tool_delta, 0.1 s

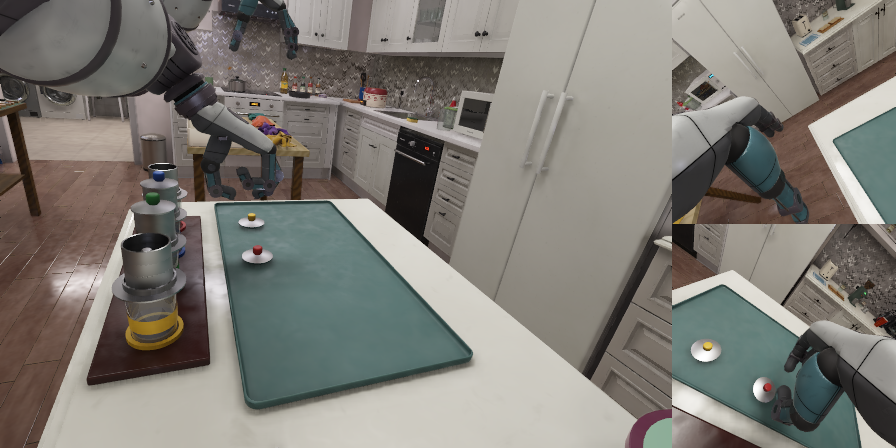R -139 229 607, 2 100 -3, 94 -1 35, 14, tips 24 34 133, 26 82 136, 8 54 93. L -183 -31 992, 0 100 0, -92 0 -38, 119, tips 22 14 152, 30 -130 154, 6 -130 154. Camera 353, 4 39 92, 99 -11 0

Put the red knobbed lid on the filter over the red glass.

R497521549499504500501t500500500i500500500m500500500 L500500500500500500500
